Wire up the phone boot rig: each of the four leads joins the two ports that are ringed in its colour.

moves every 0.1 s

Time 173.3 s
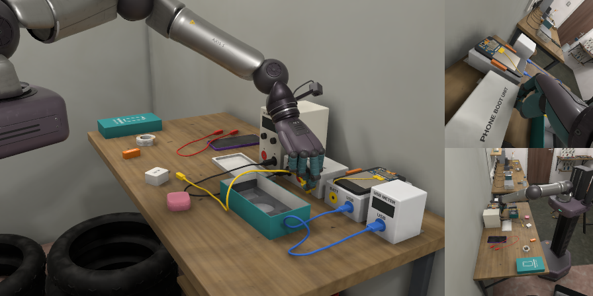C520 R545594449506600503544500410000t518541622i523548624m506557626r490543556l478542551e452502492

R501500501t500498500i500502500m500502500
R502499502500499500500t500496500i498505501m501504500
R497500499501505498500t499493500i500512501m500506499r500499502l500499501
R492501497502511494500t498491501i501516502m501505499r500500504l501497503
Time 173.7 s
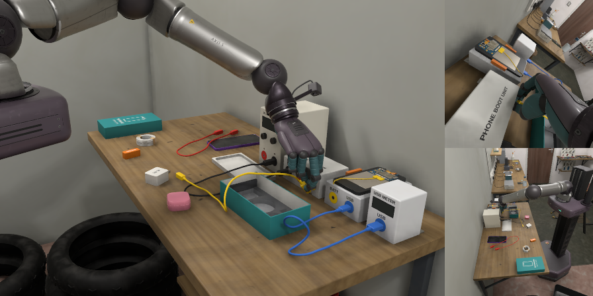C520 R545594449507600503544500410005t518536623i522551623m506561626r490543556l478541551e451501493

R488502494503515491500t497494501i501517501m501503499r500499504l501498505
R485502493503517490500t498498501i501508501m501500499r500497504
R485501493503518490500i500501501r500498504l500500502
R485502494503518490500i500497501m500499500r500498504l500501503
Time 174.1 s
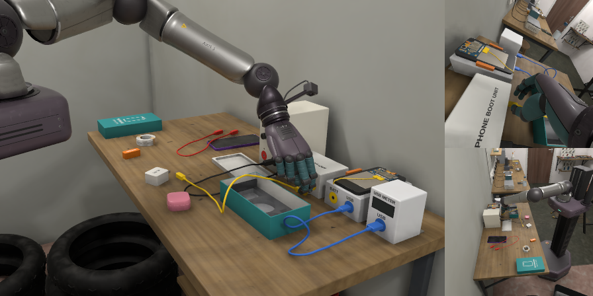C520 R541595448519598505525500403019t516531624i524566625m507564625r490540562l479539556e446504496

R486502493502516491500i500497500r500500502
R487502494501513492500r500500502l500500503
R491501495500508495500r500500502
hold
